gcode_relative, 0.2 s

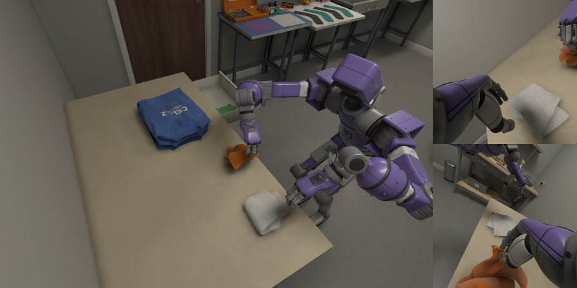R 618 -58 928, 0 0 -100, 25 97 0, 4, tips 16 41 123, 22 59 125, 5 60 125, -12 54 122. L 617 216 948, 14 -3 -99, -98 17 -14, 43, tips 15 -18 124, 21 -76 126, 4 -76 126, -13 -76 122. Base. Camera 1089 473 1697, -34 -60 -73, -88 48 2

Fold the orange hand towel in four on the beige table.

T1 G91 G1 X0.0 Y-4.9 Z19.5 A-0.5 B0.2 C-5.2 S0.4
T2 G91 G1 X0.0 Y0.0 Z0.0 A0.0 B0.0 C0.0 S42.9
